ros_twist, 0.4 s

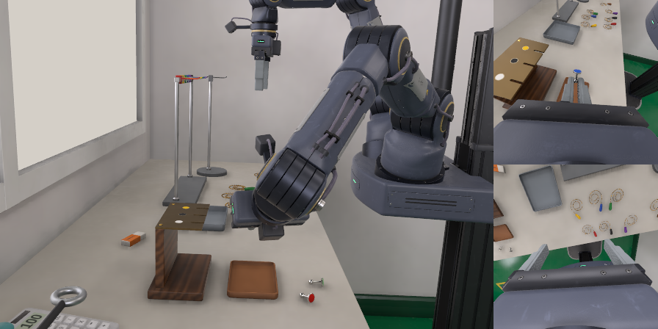R 438 80 334, 0 0 -100, 0 -100 0, 110. L 388 541 115, 26 -81 -52, -95 -32 2, 7. Camera 313 1283 366, 13 -97 -20, -99 -14 4

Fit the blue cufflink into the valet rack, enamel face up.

right_twist: {linear: {x: 0.000, y: 0.000, z: 0.000}, angular: {x: 0.00, y: 0.00, z: 0.00}}
right_gripper: {position: 0.110}
left_twist: {linear: {x: 0.030, y: 0.040, z: -0.006}, angular: {x: -0.32, y: -0.12, z: 0.64}}
left_gripper: {position: 0.000}
